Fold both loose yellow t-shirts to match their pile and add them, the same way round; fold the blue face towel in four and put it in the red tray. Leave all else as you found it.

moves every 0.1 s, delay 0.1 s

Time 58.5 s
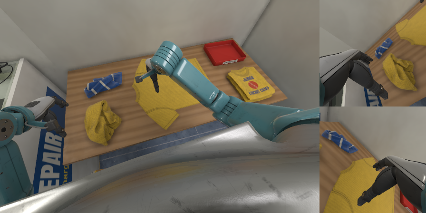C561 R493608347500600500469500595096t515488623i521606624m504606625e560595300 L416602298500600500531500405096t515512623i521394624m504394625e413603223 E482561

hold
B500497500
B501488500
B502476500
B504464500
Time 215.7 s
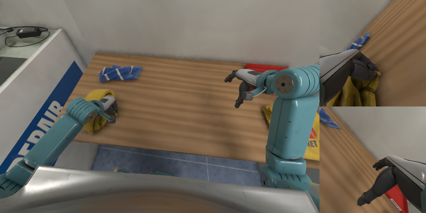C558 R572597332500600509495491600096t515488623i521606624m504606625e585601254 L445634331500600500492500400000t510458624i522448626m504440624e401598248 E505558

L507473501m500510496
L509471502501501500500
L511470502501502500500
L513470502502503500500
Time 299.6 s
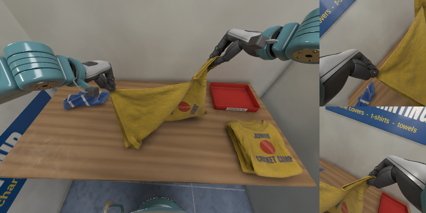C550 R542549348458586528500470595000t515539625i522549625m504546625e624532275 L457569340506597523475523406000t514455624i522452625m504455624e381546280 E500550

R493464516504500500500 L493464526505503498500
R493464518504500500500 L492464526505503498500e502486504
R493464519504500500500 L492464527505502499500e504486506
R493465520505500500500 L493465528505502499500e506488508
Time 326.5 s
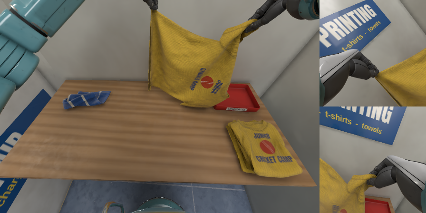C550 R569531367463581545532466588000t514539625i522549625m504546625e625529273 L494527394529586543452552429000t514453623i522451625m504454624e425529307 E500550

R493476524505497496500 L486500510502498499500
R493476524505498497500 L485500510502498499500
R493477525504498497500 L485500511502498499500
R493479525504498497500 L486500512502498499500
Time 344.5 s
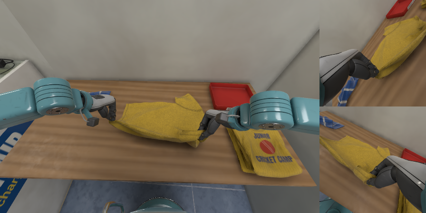C550 R537604305465589470500532595000t514539625i522549625m504546625e624549273 L453602322498600494465493407000t514453623i522452625m504454624e378555272 E500550

R497524482492498497500 L495523481496497501500
R497523483493498497500 L496523482496497501500
R498523484493499496500 L497523483496498501500
R498522485493499496500 L497522484496498501500
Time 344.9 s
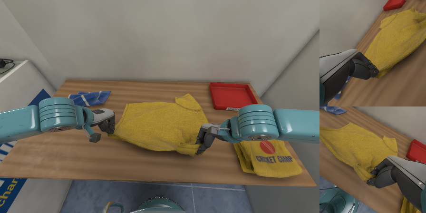C550 R536612297469587461499541591000t514539625i522549625m504546625e622551275 L452611315496599489468488406000t514453623i522452625m504454624e377557269 E500550

R498522486493499497500 L497522485497498501500
R499521488494498498500 L497521486497498501500e499505495
R499521489494498498500 L497520486497498501500e500504496
R499520490494499497500 L498519488498498501500e500505496
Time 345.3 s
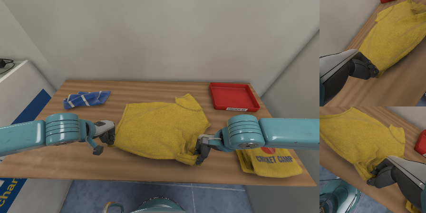C550 R535622291474584452500550587000t514539625i522549625m504546625e619556277 L450620308495599484471483406000t514453623i522452625m504454624e377560267 E500550

R499519490494499497500 L498519489498499501500
R499518492495499498500 L498518490498499501500
R499516493496499499500 L498516491
R500509496498499499500 L500510494499499500500
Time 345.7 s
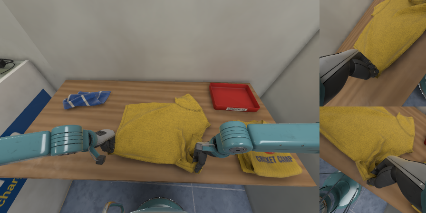C550 R535631286478580444500558582000t514539625i522549625m504546625e616561279 L449629303494598480474480406000t514453623i522452625m504454624e377564265 E500550

L500503498
R500500500
hold
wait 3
R503501499500499499500 L501500499
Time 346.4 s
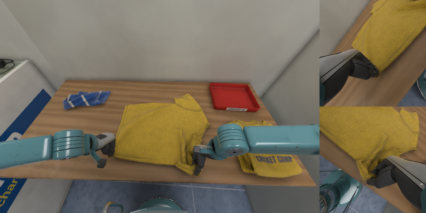C550 R535632286479579443500558581000t514539625i522549625m504546625e615561279 L449631302494598480474479406000t514453623i522452625m504454624e377564264 E500550

R507502498500498499500 L502501499
R511503498500497499500 L503501499
R512503497501496499500 L503501499
R513503497501496498500 L504501499
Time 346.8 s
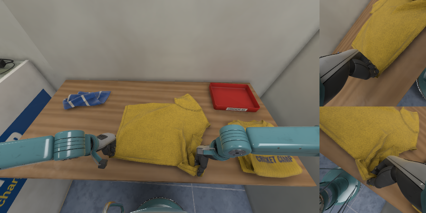C550 R538633285482580442498558581000t514539625i522549625m504546625e617561278 L450631302494598480474479406000t514453623i522452625m504454624e377565265 E500550

R513503496501496498500e506494495 L504502499
R513503496501496498500 L503502499
R512503497501496498500 L503501499
R511502497501496498500 L503501499
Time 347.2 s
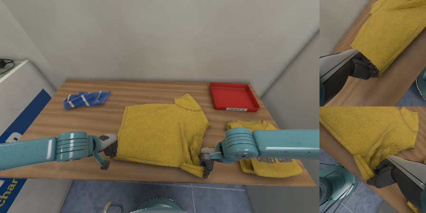C550 R545635283488581443495557582000t514539625i522549625m504546625e620558274 L452632301494598480475479406000t514453623i522452625m504454624e379566266 E500550

R510502498501497499500 L503501499t506468482
R506501499
hold
hold
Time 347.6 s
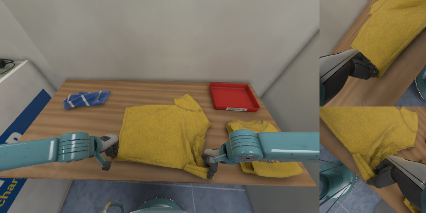C550 R547635283490582444493556583000t514539625i522549625m504546625e622558272 L452632301494598480474479406000t514453623i522452625m504454624e379567266 E500550

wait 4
R500500499
R500500498t504528486i497482491m501494495
R501499497t502507496i499504500m500510500
Rt501488499i499516500m500520500
R500499498t500483500i499519500m500517500
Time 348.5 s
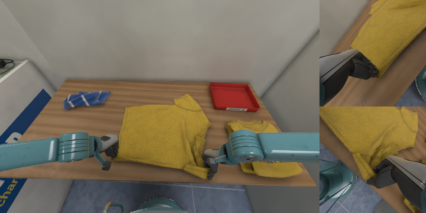C550 R548635282490582444493556583000t515541623i522553626m504552625e622558272 L452632301494598480474479406000t514453623i522452625m504454624e379567266 E500550

R500499497t500481501i499518499m500517500
R500499497t500491501i500509500m500508501
R500499498i500502500
R500499498t500501500
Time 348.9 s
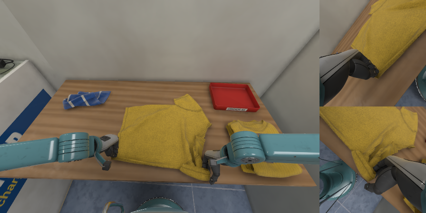C550 R548635281491582444493556583033t515523624i521572625m504570625e622558272 L452632301494598480474479406000t514453623i522452625m504454624e379567266 E500550

R500499498t500501500m500499500
R500499497
R500499497
hold
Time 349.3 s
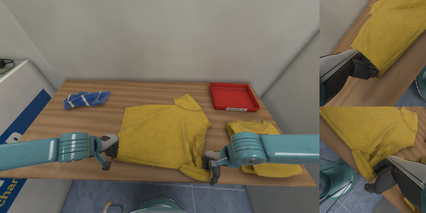C550 R547634280490582444493556583031t515524624i521570625m504570626e622557271 L452632301494598480475479406000t514453623i522452625m504454624e379567266 E500550

hold
hold
R499500495496499498500
R498501490492498497500
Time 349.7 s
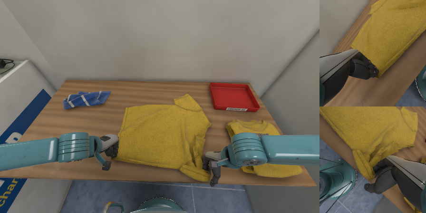C550 R548634279491582443493556582031t515524624i521570625m504570626e622557271 L452632301494598480474479406000t514453623i522452625m504454624e379567266 E500550

R497501490490498496500
R497499494490498496500
R498491498493498498500
R499483502
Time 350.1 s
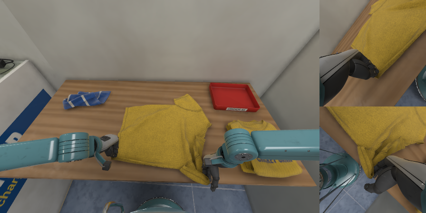C550 R547633275497573432494568573031t515524624i521570625m504570626e619559276 L452632301494598480474479406000t514453623i522452625m504454624e379567266 E500550

R500477504501500500500
R500475507503501500500
R500477511506502500500e503486502
R500480515509502499500
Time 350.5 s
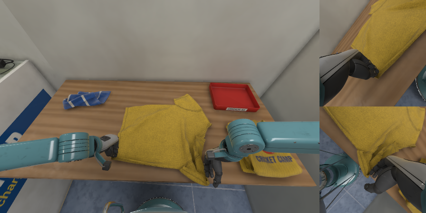C550 R547624278496575434494566575031t515524624i521570625m504570626e620555276 L452632301494598480474479406000t514453623i522452625m504454624e379567266 E500550

R500483521511502499500
R500484525511502499500
R500486527511502500500
R500490528511503500500
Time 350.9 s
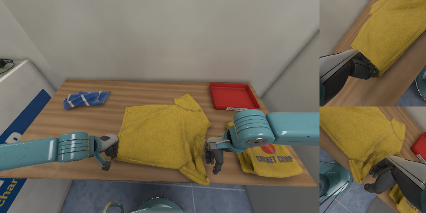C550 R546616289495585448498552585031t515524624i521570625m504570626e621549277 L452632301494598480474479406000t514453623i522452625m504454624e379567266 E500550

R501494528512504499500
R500497525512505498500
R499499523512506497500
R498501523512508497500
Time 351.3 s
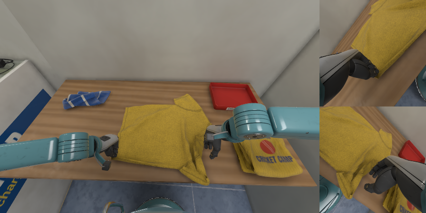C550 R546614301495593464505536593031t515524624i521570625m504570626e619549279 L452632301494598480475479406000t514453623i522452625m504454624e379567266 E500550

R497503522512509497500
R497505521512508497500e487504512
R496506519511507497500e488505512
R496506518510507497500
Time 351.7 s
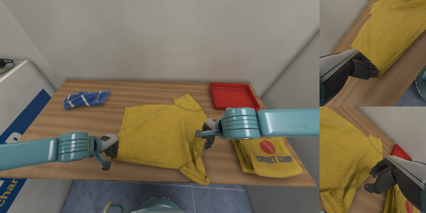C550 R545616310495598481518520596031t515524624i521570625m504570626e615552284 L452632301494598480474479406000t514453623i522452625m504454624e379567266 E500550

R497508517509507497500
R497508514507505498500
R498505508505503499500
hold
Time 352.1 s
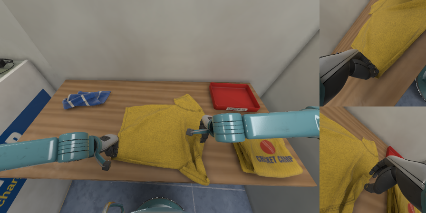C550 R544619316497600491525510596031t515524624i521570625m504570626e611555286 L452632301494598480474479406000t514453623i522452625m504454624e379567266 E500550

hold
R500500500
hold
R500501500499497499500
R500502500499492499500
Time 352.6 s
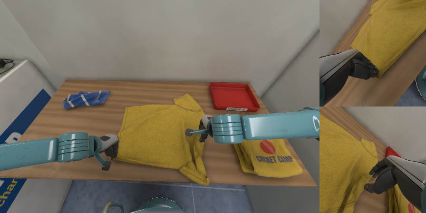C550 R544619316498600492525509596031t515524624i521570625m504570626e611555287 L452632301494598480474479406000t514453623i522452625m504454624e379567266 E500550

R500502501498489499500
R499502501498488499500
R499502501498486499500
R499502500498485499500
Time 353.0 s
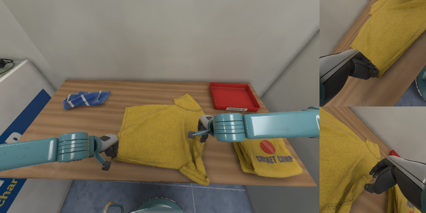C550 R544620317501599489510511599031t515524624i521570625m504570626e613554285 L452632301494598480474479406000t514453623i522452625m504454624e379567266 E500550

R499503500498485499500
R499503500498484499500e503492498
R499503500498483499500
R499503501498483499500
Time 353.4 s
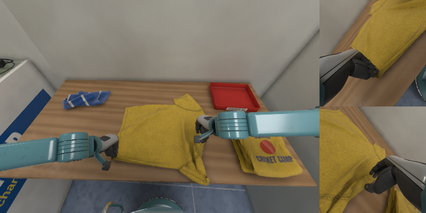C550 R544621317506599487487514598031t515524624i521570625m504570626e614551284 L452632301494598480475479406000t514453623i522452625m504454624e379567266 E500550

R499504500497483499500
R498503500498482499500
R499503500498482499500
R499503500497482498500
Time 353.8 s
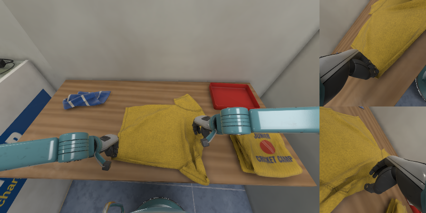C550 R543623317510598486465517592031t515524624i521570625m504570626e615549284 L452632301494598480474479406000t514453623i522452625m504454624e379567266 E500550

R499503500497481498500
R498504500498481499500e498492504
R498504500498482499500
R498503500497482499500
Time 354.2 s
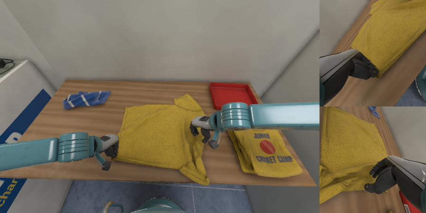C550 R543624317517598486440522577031t515524624i521570625m504570626e615546285 L452632301494598480474479406000t514453623i522452625m504454624e379567266 E500550

R499503500497482498500
R499503500498482498500
R499503500498483499500
R499503500498483499500
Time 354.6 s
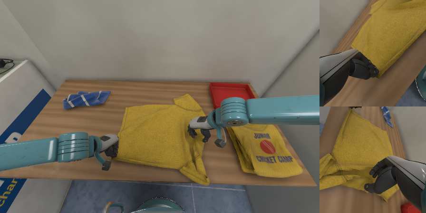C550 R543626317523597488422526558031t515524624i521570625m504570626e613544287 L452632301494598480474479406000t514453623i522452625m504454624e379567266 E500550

R499503500498484499500
R499503500498485499500
R499503499498486499500
R499503499498486498500
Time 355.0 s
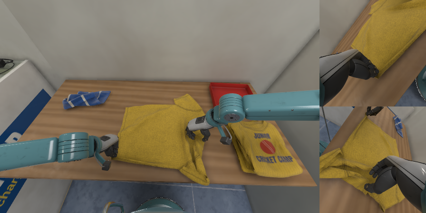C550 R542627317527596491412528538031t515524624i521570625m504570626e611543289 L452632301494598480474479406000t514453623i522452625m504454624e379567266 E500550

R499502500498487498500
R499502500498489499500e493496506
R500502500499493500500
hold
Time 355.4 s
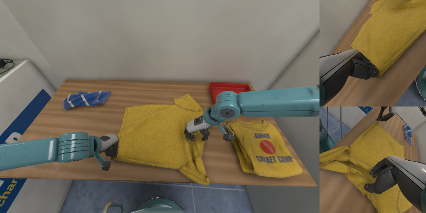C550 R542628317530595493407531521031t515524624i521570625m504570626e609542291 L452632301494598480475479406000t514453623i522452625m504454624e379567266 E500550

hold
hold
R500504500
R500509500
R500512500
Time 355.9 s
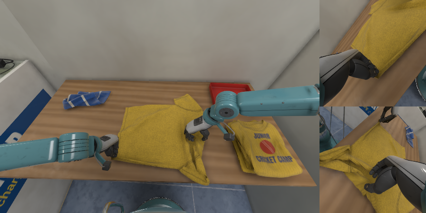C550 R542629317530595493407531520031t515524624i521570625m504570626e608543292 L452632301494598480474479406000t514453623i522452625m504454624e379567266 E500550

R500512500
R500511499
R500509500
R501507500
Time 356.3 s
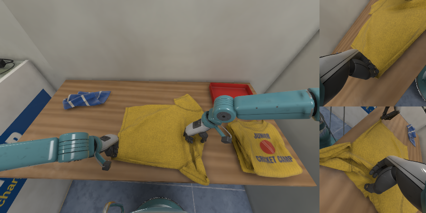C550 R542634317530595493407531520031t515524624i521570625m504570626e607546292 L452632301494598480474479406000t514453623i522452625m504454624e379567266 E500550

R502505500
R507503498
R512501498
R514500497
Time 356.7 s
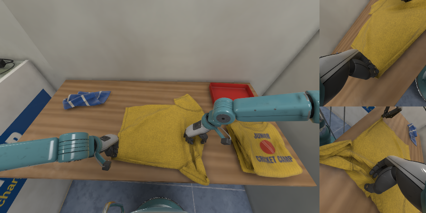C550 R543636316530595493407531520031t515524624i521570625m504570626e608546291 L452632301494598480474479406000t514453623i522452625m504454624e379567266 E500550

R515500497
R514500497
R513500498
R513500498
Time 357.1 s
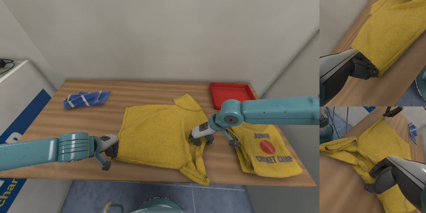C550 R550636315530595493407531520031t515524624i521570625m504570626e612546288 L452632301494598480474479406000t514453623i522452625m504454624e379567266 E500550

R513500498
R512500497
R512500497
R511500497e505496495
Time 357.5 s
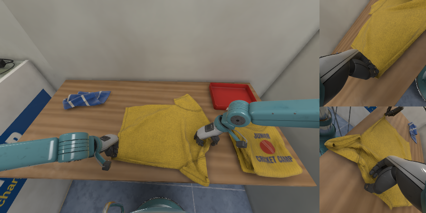C550 R555636314530595494407531520031t515524624i521570625m504570626e617545283 L452632301494598480474479406000t514453623i522452625m504454624e379567266 E500550

R511500498
R510500498
R510500498
R509500498
